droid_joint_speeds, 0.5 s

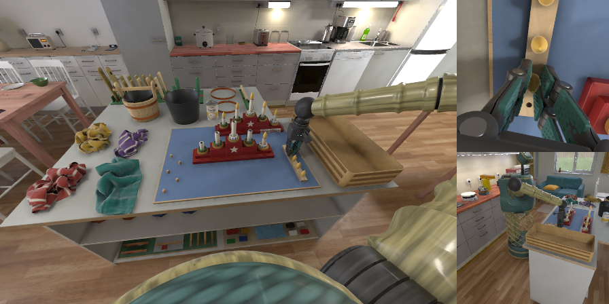R joints 160 65 3 116 -76 -64 50, 582 -527 45, 0 -1 -100, 38 92 -1, 14. Torso joints 559. Base. Head -20 43. Camera 128 -29 593, 69 -25 -68, -34 -94 0

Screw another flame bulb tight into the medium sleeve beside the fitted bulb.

[0.13, -0.01, 0.04, 0.00, 0.10, -0.14, -0.20, 0.91, -0.001, 0.000, 0.000, 0.000, 0.00, 0.00]
